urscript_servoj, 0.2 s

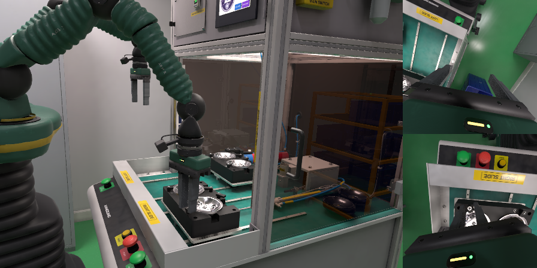R joints 39 48 4 100 -5 33 -41, 424 -463 108, -1 1 -100, -14 99 1, 24. L joints -2 36 3 76 -2 68 5, 571 158 316, 0 0 -100, 0 100 0, 110. Torso joints 789. Base. Camera 25 -1056 460, 58 79 -21, 81 -59 3
servoj([0.6859, 0.8296, 0.0658, 1.7420, -0.0795, 0.5794, -0.7183]) # right
rq_move(199) # right
servoj([-0.0392, 0.6199, 0.0539, 1.3330, -0.0337, 1.1890, 0.0956]) # left
rq_move(0) # left
set_torso([0.789])
set_base([0.000, 0.000, 0.0000])

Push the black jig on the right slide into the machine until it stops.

servoj([0.6974, 0.7989, 0.0681, 1.7746, -0.0752, 0.5703, -0.7216]) # right
servoj([-0.0389, 0.6181, 0.0539, 1.3354, -0.0336, 1.1880, 0.0954]) # left
set_base([0.000, 0.000, 0.0001])
